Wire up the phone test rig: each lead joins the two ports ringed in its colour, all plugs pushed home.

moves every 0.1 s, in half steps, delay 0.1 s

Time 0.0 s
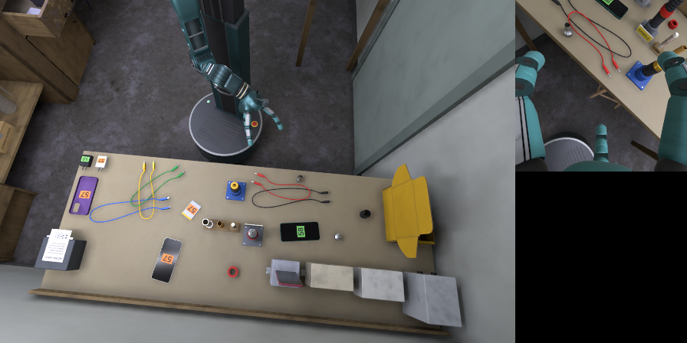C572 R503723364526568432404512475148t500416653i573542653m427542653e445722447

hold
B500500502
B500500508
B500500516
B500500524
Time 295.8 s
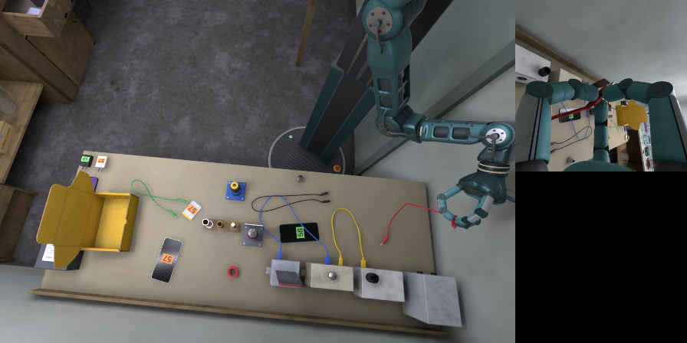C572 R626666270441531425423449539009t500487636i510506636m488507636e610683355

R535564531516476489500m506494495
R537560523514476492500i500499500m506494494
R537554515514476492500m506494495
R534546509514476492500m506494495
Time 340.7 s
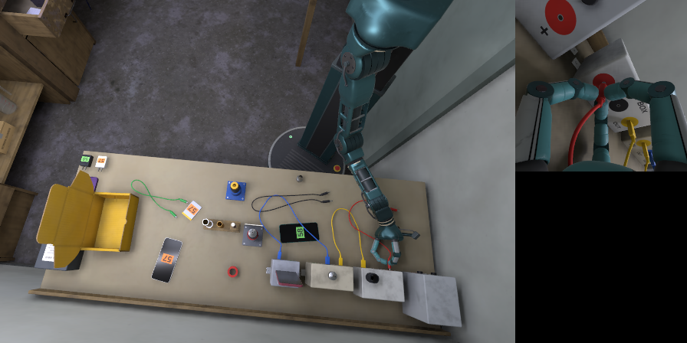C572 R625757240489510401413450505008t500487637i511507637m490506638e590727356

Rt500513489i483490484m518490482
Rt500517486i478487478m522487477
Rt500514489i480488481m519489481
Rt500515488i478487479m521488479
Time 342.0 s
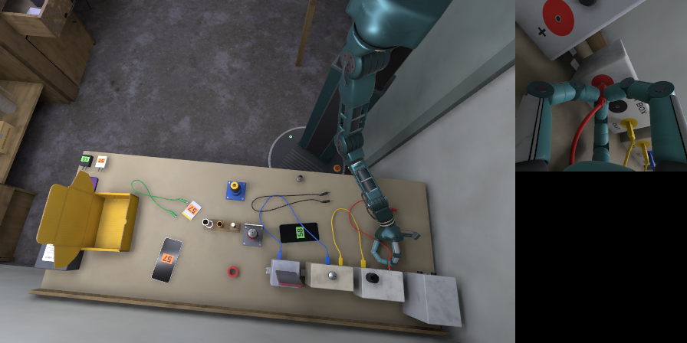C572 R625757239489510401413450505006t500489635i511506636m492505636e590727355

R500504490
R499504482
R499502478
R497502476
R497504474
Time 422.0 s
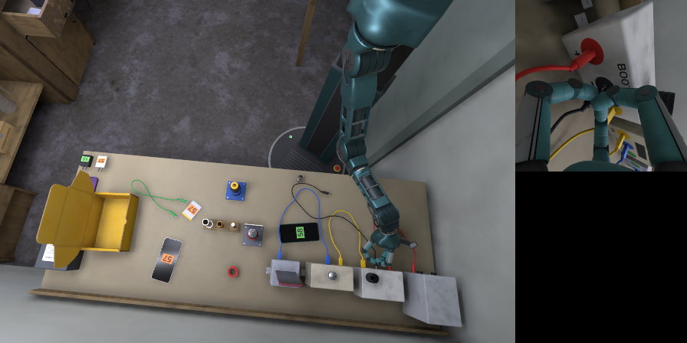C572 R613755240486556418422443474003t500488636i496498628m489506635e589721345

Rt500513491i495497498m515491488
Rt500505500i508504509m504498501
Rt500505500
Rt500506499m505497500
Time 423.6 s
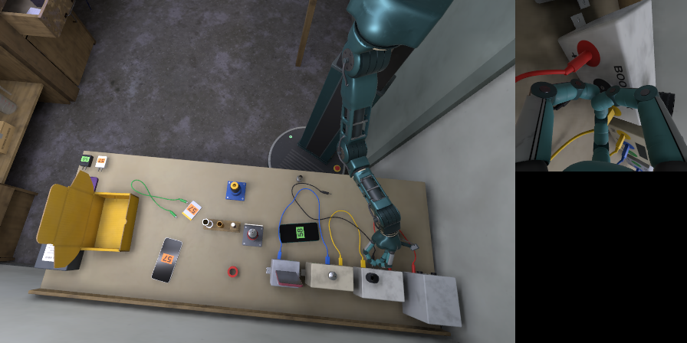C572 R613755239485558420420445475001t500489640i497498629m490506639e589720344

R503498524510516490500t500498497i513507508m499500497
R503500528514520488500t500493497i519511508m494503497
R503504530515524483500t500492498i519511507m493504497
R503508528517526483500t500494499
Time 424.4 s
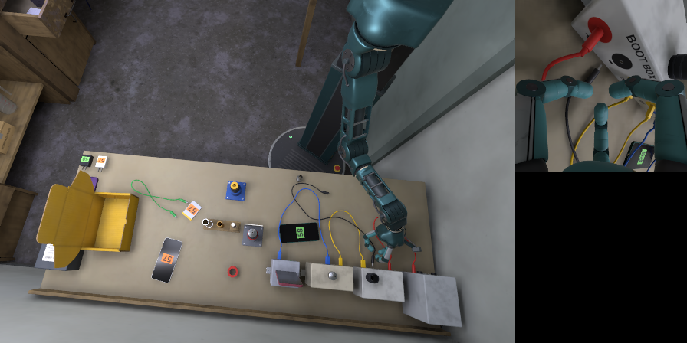C572 R614757250476576439407465493024t500480636i517510636m482510636e590721345

R498504510506510494500
R500504506504506496500
hold
hold
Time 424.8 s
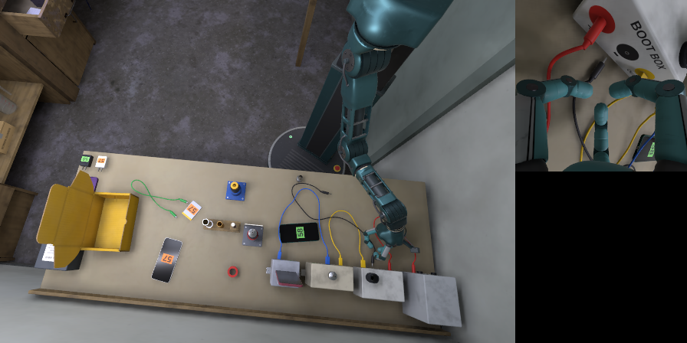C572 R614759252476579444405470498024t500480636i517510636m482510636e590721345

R500500498500498500500t500501500
R500508492504496500500t500502499i498499499m501499499
R499516484506494498500t500504498i496497497m504498497
R501524474510492496500t500501500i499499500m501500500
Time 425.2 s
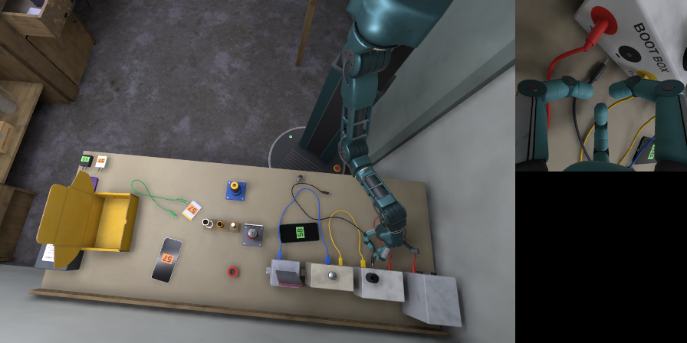C572 R614760251477581445405470496022t500481636i516510636m483510636e590720344

R503528472512490496500t500502499i498499499m503499499
R501524478t500499502i501501502m499500502
R500518486502498498500t500499501
R498516492
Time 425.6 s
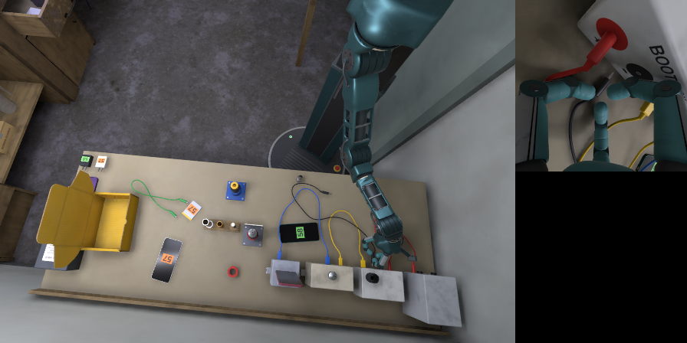C572 R614765246482584449404473489019t500482636i515509636m484509636e590716337

R498512494
R498510496
hold
hold
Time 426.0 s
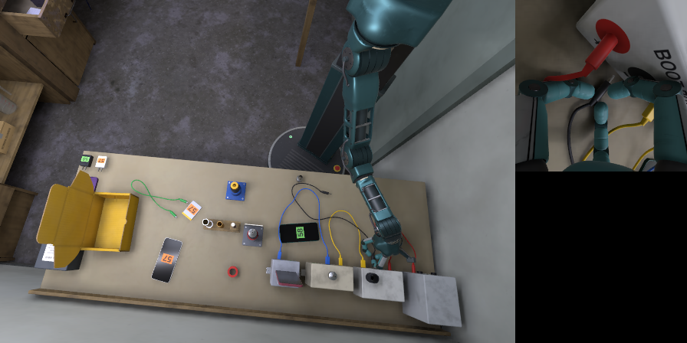C572 R614766245482584449404473489020t500482636i516509637m484509636e590715336

Rt500503501i497499500m502499501
Rt500505501i495497500m504498501
Rt500505500
Rt500505499i495497499m504498500
Rt500500499i499499499m500500499
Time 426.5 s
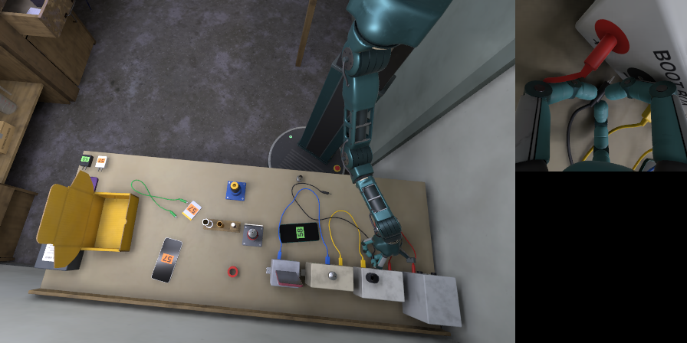C572 R614767245482584449404473489012t500486637i512507637m487508636e590715336

Rt500502498i497498498m503498498
R500506500t500504497i495497497m505497497
R500500502
R500490504m506497497
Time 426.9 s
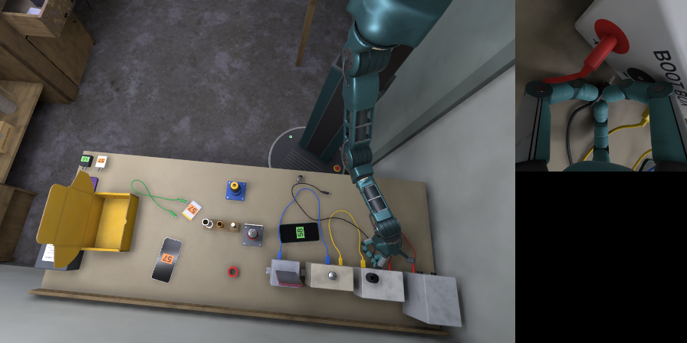C572 R614767245482584449404473489009t500487636i509505635m488507636e590715336

R502478510m505497497
R503468516t500503498i499500500m504498497
R503468520
R501474516
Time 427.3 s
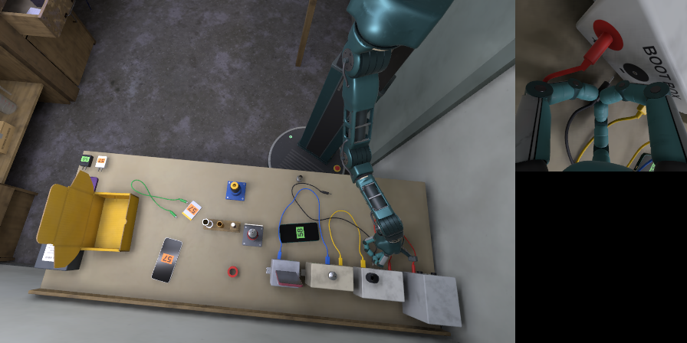C572 R614763247482584449404473489007t500487637i506504634m488507636e590716337

R500486508
hold
hold
hold
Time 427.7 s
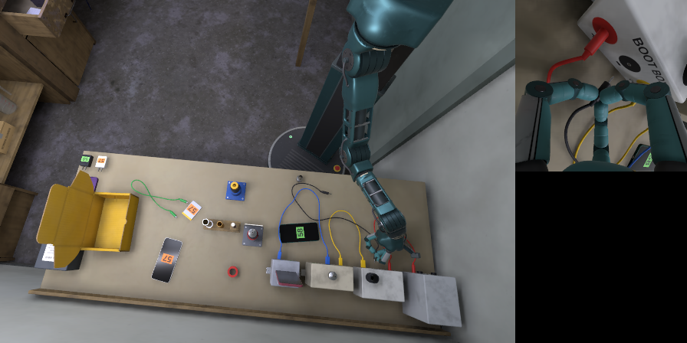C572 R614759249482584449404473489007t500487637i506504634m488507636e590717339

R498498500496496500500t500504498m505497497
R498496498492494502500i499499500
R496496496486492502500
R498496496484492503500t500504497
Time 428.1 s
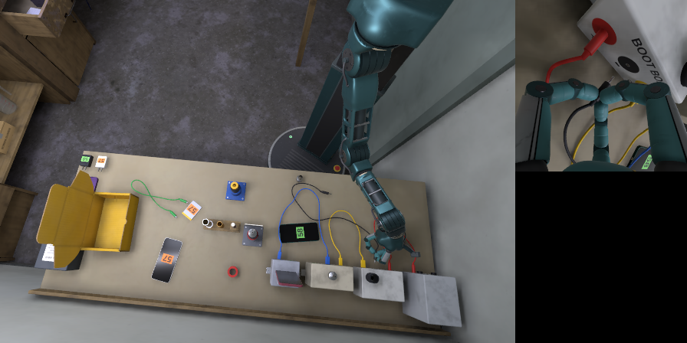C572 R614759248483583446405472488007t500487637i506504634m488507637e589718340

R496496496484492503500
R496494496484492503500
R496496498488494502500
R498498498492496502500
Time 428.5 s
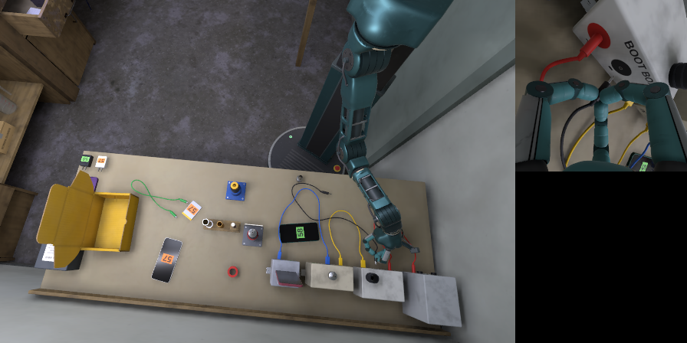C572 R613757247485575436406469485007t500487637i506504634m488507637e588721344

hold
hold
hold
R502498494502498498500
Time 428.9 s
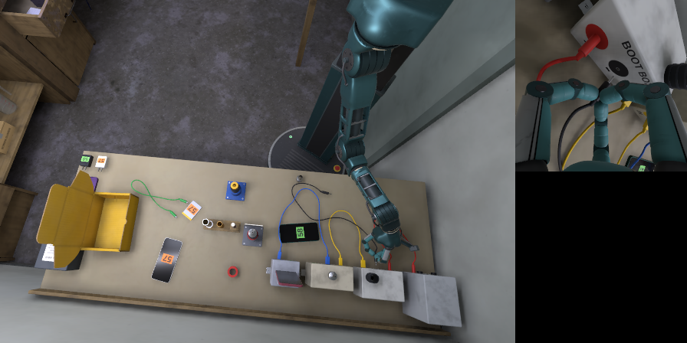C572 R613757247485573433407467485007t500487637i506504634m488507637e588721345

R504496488
R502494486
R502498488
R500498492
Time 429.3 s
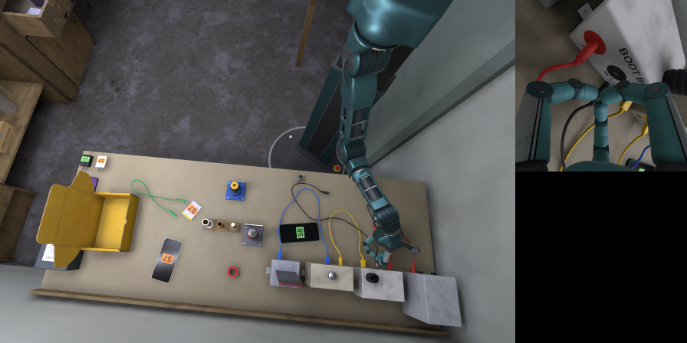C572 R614757245487574434407468484007t500487637i506504634m488507637e588720343

hold
hold
hold
R500500502502500500500t500505497i498499499m506496496
R498502502t500505496m507496495
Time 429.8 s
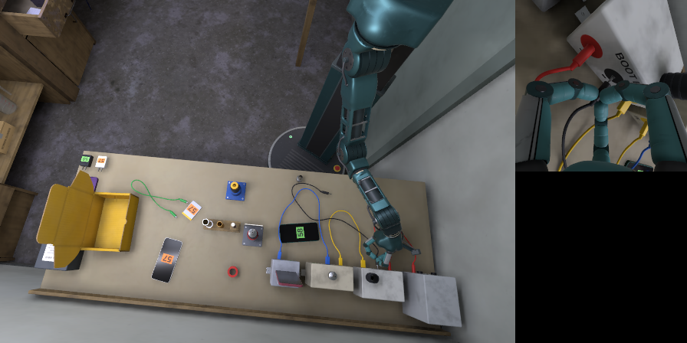C572 R614756244487574434407468484007t500487637i506504634m488507637e588720342

R498502500502500500500
R498502498
R498502498
R498504498
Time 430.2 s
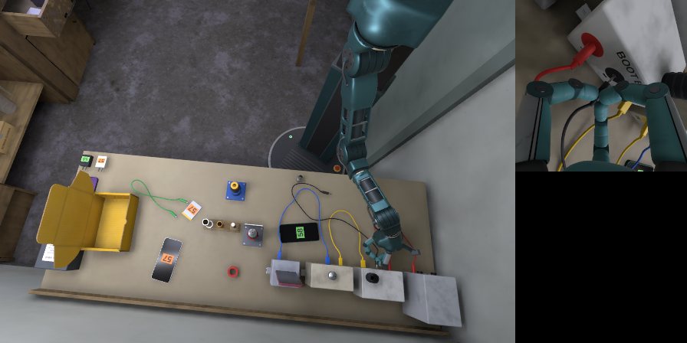C572 R613757244487575435407468483006t500487637i506503633m488507637e588719342

R498502496
R498498494
R500496496
R500494498
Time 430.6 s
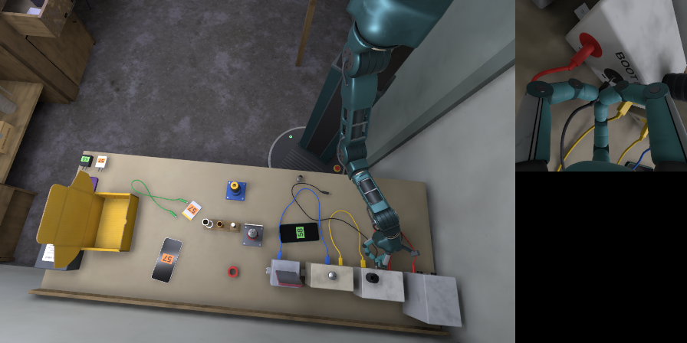C572 R613757243487574435407469483006t500487637i506503633m488507637e588719341

hold
R500498498
hold
hold
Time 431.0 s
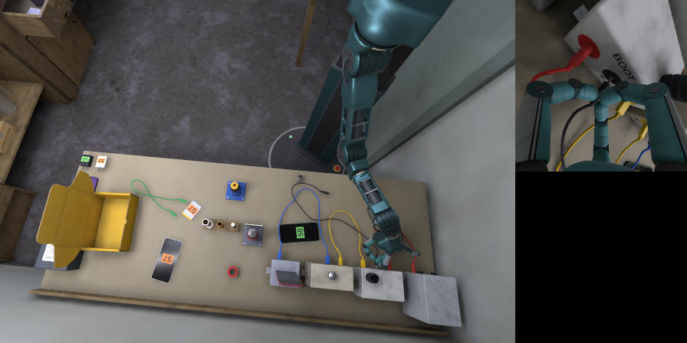C572 R613756243487575435407469483006t500487637i505503633m488507637e588719341

hold
Ri500500501
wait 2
R498500494t500506495i499500500m508495494
R498502490t500508494i497499498m510494492
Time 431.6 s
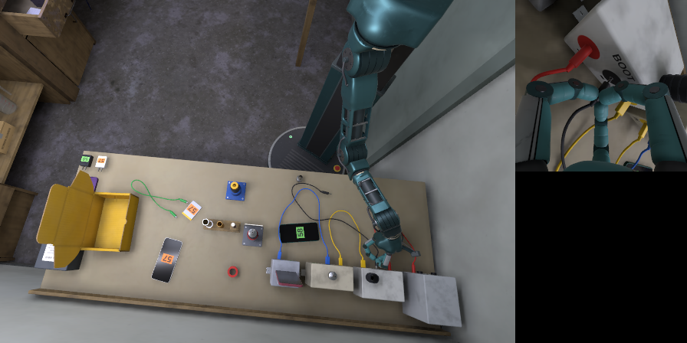C572 R613756243487574435407469483006t500487637i505503633m488507637e588719341

R498502490i496498498m511493491
Rt500510493i495498498m512492490
Rt500511492i495497498m513492489
Rm514491488
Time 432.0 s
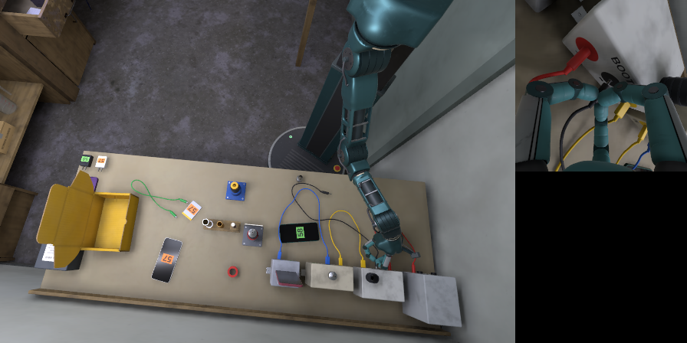C572 R613757242487575435407469483004t500487637i504502631m488507637e588718340

Ri496498499m514491488
Ri497498500m513491488
hold
R500500494i498499501m513491489
R498502490m513491489
R498502488t500510492i499499502m512491489
